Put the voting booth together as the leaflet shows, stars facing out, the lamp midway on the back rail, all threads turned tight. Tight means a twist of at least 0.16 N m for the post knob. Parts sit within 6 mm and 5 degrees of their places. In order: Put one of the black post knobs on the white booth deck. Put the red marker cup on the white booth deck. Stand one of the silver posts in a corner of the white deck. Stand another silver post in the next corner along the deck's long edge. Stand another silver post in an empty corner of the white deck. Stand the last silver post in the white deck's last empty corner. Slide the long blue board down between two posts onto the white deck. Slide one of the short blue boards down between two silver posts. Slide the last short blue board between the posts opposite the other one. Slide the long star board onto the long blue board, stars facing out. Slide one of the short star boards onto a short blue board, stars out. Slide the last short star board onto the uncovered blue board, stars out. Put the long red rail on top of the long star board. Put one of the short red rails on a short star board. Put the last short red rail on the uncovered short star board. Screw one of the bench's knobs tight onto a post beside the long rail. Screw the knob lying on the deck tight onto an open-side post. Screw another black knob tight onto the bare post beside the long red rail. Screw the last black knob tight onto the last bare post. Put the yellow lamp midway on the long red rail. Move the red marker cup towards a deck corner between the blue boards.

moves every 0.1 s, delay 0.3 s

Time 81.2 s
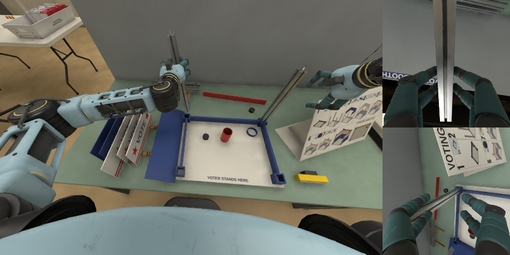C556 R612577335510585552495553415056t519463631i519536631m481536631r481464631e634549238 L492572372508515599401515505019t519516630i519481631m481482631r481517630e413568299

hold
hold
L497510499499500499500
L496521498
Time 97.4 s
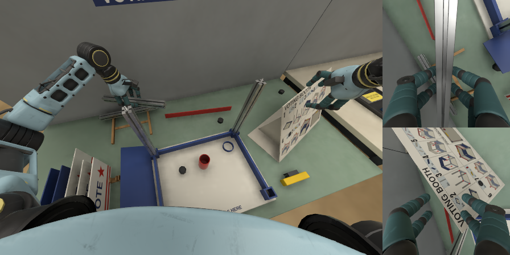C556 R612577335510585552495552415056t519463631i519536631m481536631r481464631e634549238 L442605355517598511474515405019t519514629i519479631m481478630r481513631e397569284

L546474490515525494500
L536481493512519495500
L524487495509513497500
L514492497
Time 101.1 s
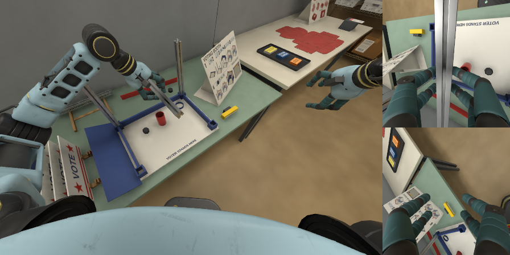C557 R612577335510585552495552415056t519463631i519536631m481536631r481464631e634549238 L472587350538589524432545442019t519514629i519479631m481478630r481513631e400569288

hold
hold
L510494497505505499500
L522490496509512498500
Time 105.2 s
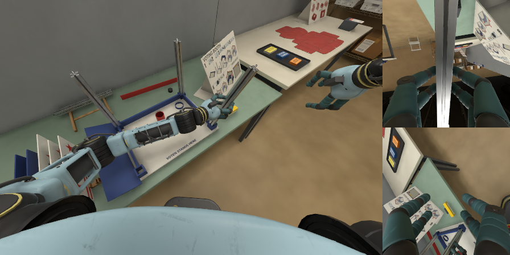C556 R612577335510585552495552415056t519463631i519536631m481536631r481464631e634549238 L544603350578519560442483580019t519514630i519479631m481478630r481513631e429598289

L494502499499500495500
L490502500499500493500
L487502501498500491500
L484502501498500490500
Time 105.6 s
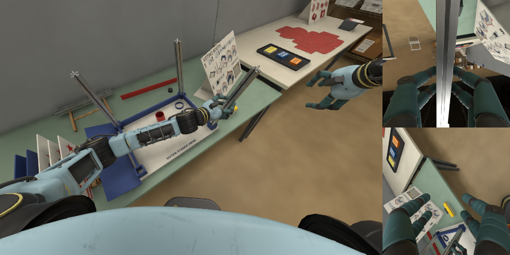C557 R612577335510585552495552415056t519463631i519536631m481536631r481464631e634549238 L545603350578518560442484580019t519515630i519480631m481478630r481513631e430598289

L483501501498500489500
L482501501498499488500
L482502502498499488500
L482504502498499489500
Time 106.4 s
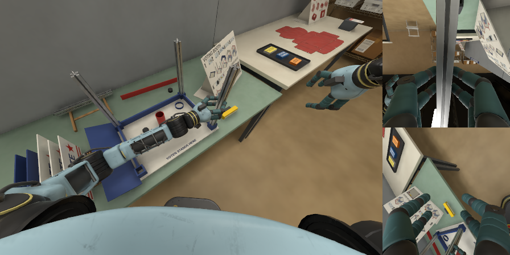C556 R612577335510585552495552415056t519463631i519536631m481536631r481464631e634549238 L537604351580505560440497580019t519515630i519480631m481478630r481513631e426606278

L498510499
L499511499
L499511499
L499508499
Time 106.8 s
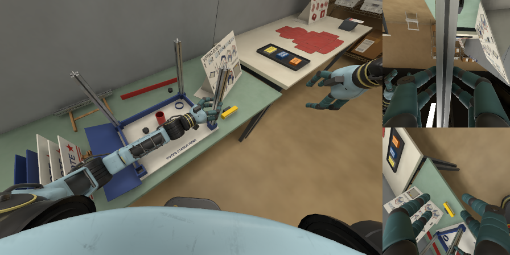C556 R612577335510585552495552415056t519463631i519536631m481536631r481464631e634549238 L533606352580498559441503580019t519515630i519480631m481478630r481513631e426608274

L499506499
hold
hold
hold
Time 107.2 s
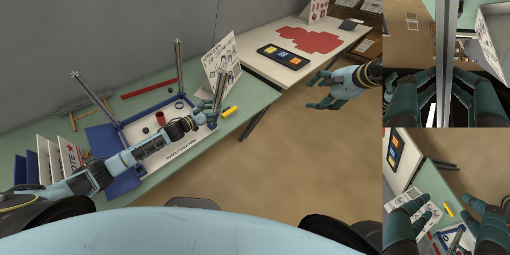C556 R612577335510585552495552415056t519463631i519536631m481536631r481464631e634549238 L533610352580498560440503580019t519515630i519480631m481478630r481513631e427610272

Lt500488495i500523490m500522490r500479489
Lt500499500i500499500m500499500r500499500
Lt500502500i500498500m500498500r500502500
Lt500504500i500496500m500496500r500504500
L499500499t500508500i500495500m500494500r500511500
Lt500509501i500495500m500494501r500512500
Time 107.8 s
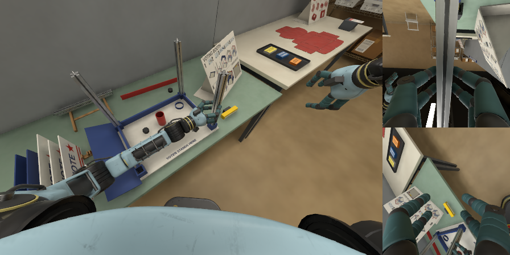C556 R612577335510585552495552415056t519463631i519536631m481536631r481464631e634549238 L533611352580498560440503580021t519516630i519479631m481478630r481514631e428610272

Lt500506501i500499500m500497501r500508500
Lm500502501
L495494496
L488485491m500503500
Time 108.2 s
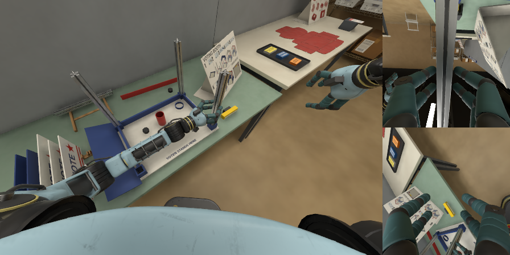C556 R612577335510585552495552415056t519463631i519536631m481536631r481464631e634549238 L533611352580499560440503580033t519523630i519474631m481472630r481523631e428610272

L480476485499500500500
L476471482497500500500
L471466484491498500500
L467461489481496499500
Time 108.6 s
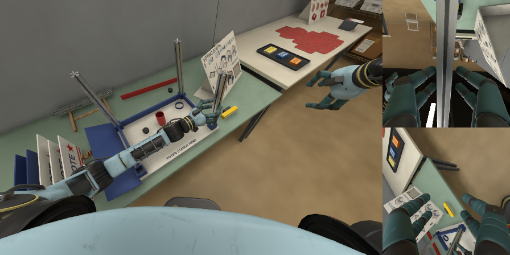C556 R612577335510585552495552415056t519463631i519536631m481536631r481464631e633549238 L532610351580499560440503580035t519525631i519474631m481473631r481526631e426610272

L461458496472493500500
L457458503466490501500
L453461508463487503500
L450463511463484503500
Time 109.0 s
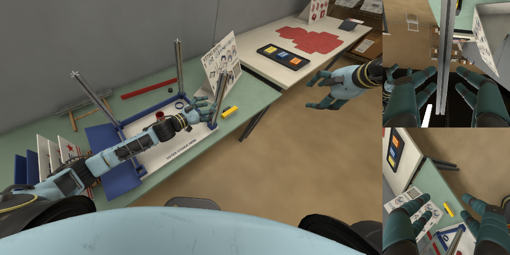C556 R612577335510585552495552415056t519463631i519536631m481536631r481464631e634549238 L523600346579504561439510578035t519525631i519474631m481474631r481526631e414603273

L447466513464481503500
L445469514466479503500
L443472515468476502500
L441476516470473502500
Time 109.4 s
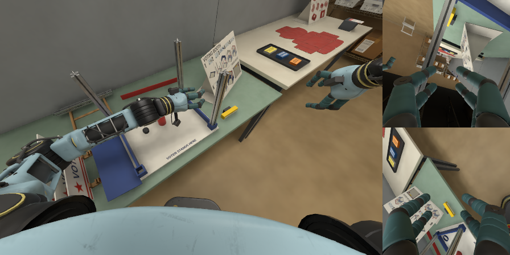C556 R612577335510585552495552415056t519463631i519536631m481536631r481464631e634549238 L509588348570529565429537560035t519525631i519474631m481474631r481526631e402586280

L438480515472471501500
L436484515474469500500
L438488513478469499500
L442492511481470499500
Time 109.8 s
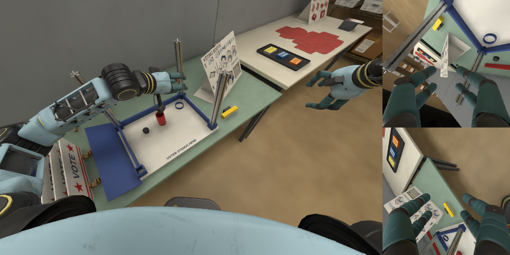C556 R612577335510585552495552415056t519463631i519536631m481536631r481464631e634549238 L493580353556552565419550530035t519525631i519474631m481474631r481526631e398574283

L450495509485474499500
L460497506489479499500
L472498504493486499500
L484499501
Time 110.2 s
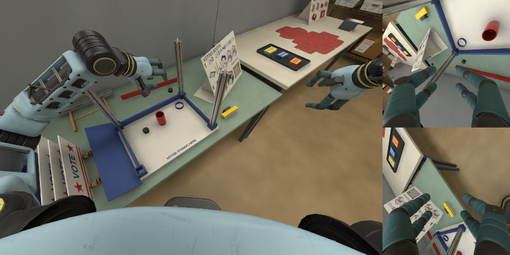C556 R612577335510585552495552415056t519463631i519536631m481536631r481464631e634549238 L471576357533571562417553483035t519525631i519474631m481474631r481526631e396569283

L493500500499496500500
hold
hold
hold
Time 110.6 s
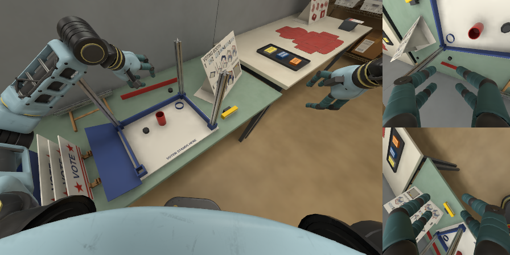C556 R612577335510585552495552415056t519463631i519536631m481536631r481464631e634549238 L460576359522577560422551463035t519525631i519474631m481474631r481526631e395567282

L499499499 B501501500
B504506500
B512515500
B521527500
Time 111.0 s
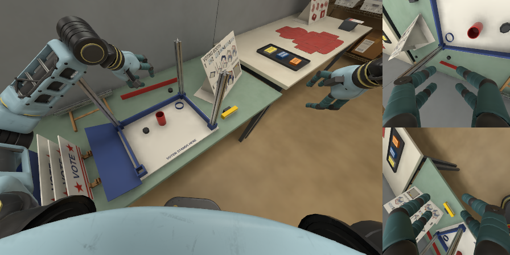C556 R612577335510585552495552415056t519463631i519536631m481536631r481464631e634549238 L460576359521577560423551462035t519525631i519474631m481474631r481526631e395567282

B528537501
B534545501
B538549501
B539551500
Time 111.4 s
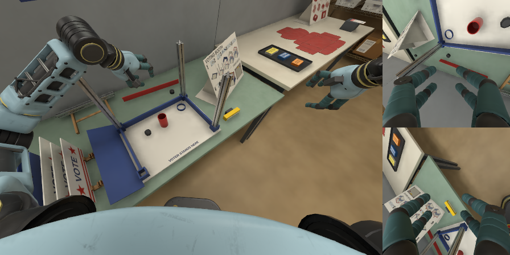C556 R611577336510585552495553415056t519463631i519536631m481536631r481464631e632549240 L459575360521577561423551462035t519525631i519474631m481474631r481526631e393567284

B538550500
B535546501
B530539501
B523530501
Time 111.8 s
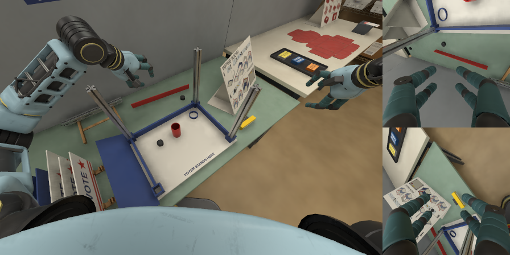C557 R612577335510585552495552415056t519463631i519536631m481536631r481464631e634549238 L460576359521577560423551462035t519525631i519474631m481474631r481526631e395567282

B515520500
B507509500
hold
hold
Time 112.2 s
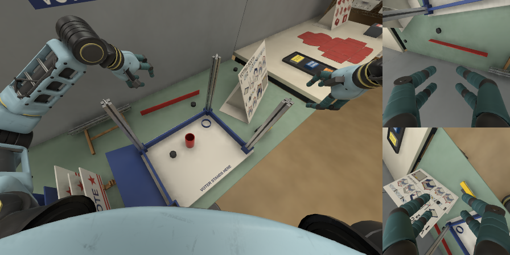C557 R612576335511585552495552415056t519463631i519536631m481536631r481464631e635549237 L460576359522577560423551462035t519525631i519474631m481474631r481526631e396566281

hold
hold
hold
hold
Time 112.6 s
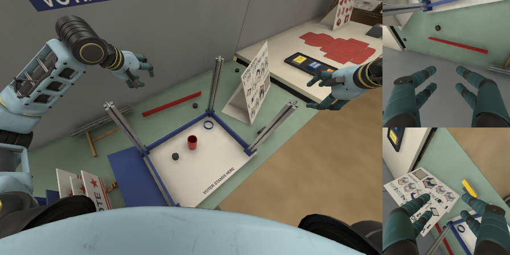C557 R612577335510585552495553415056t519463631i519536631m481536631r481464631e634549238 L460575359521577560423551462035t519525631i519474631m481474631r481526631e395566282

hold
hold
hold
hold
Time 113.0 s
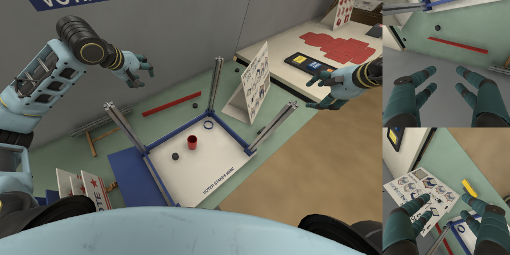C557 R612577335510585552495552415056t519463631i519536631m481536631r481464631e634549238 L460576359521577560423551462035t519525631i519474631m481474631r481526631e395567282

L487501500498494499500
L474502501495487498500
L455505503492478497500
L440509503490471496500
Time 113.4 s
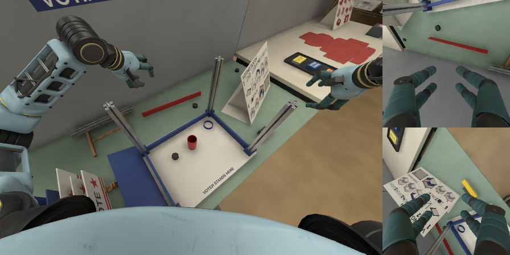C556 R612577335510585552495552415056t519463631i519536631m481536631r481464631e634549238 L460576359521577560423551462035t519525631i519474631m481474631r481526631e395567282

L430514502489466495500
L425518500489464494500
L422523498490463493500
L422527496491463493500
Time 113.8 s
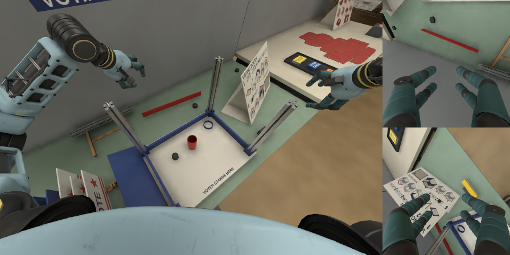C556 R612577335510585552495552415056t519463631i519536631m481536631r481464631e634549238 L448577360512581558434550444035t519525631i519474631m481474631r481526631e392565280

L422532494493464493500
L424536492493466492500
L426539489494467492500
L428543487494468492500
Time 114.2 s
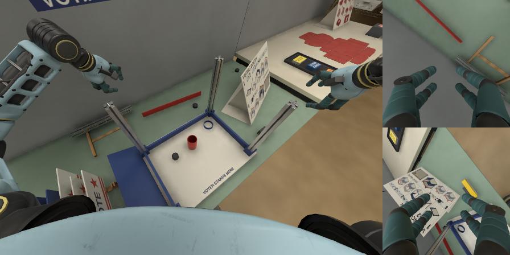C556 R612577335510585552495552415056t519463631i519536631m481536631r481464631e634549238 L424584360497587550465546418035t519525631i519474631m481474631r481526631e387564272

L431546486495469492500
L433550485495470492500
L438554484495472492500
L443557483495473492500
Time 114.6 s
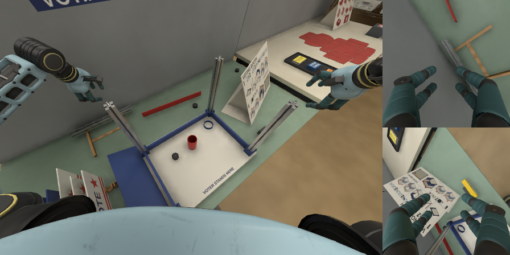C556 R612577335510585552495552415056t519463631i519536631m481536631r481464631e634549238 L400597357489591540502541409035t519525631i519474631m481474631r481526631e383561263

L452558485495475494500
L463556487496478496500
L476548490497483498500
L487539493498487500500e504511507
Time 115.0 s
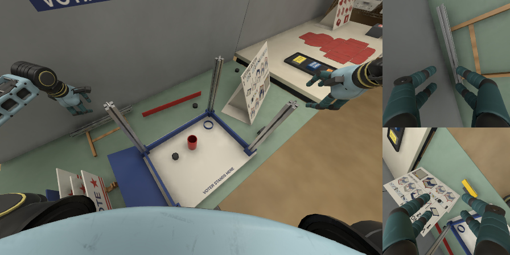C556 R612577335510585552495552415056t519463631i519536631m481536631r481464631e634549238 L379614352487594531535533413035t519525631i519474631m481474631r481526631e382561259

L494524496
hold
L500504499
L501501499500499500500
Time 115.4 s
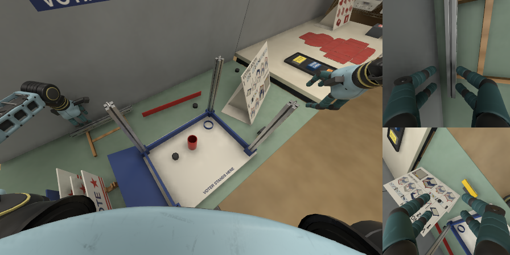C556 R612577335510585552495552415056t519463631i519536631m481536631r481464631e634549238 L369631349485596523555528421035t519525631i519474631m481474631r481526631e383565260

hold
hold
hold
L501509502503500503500
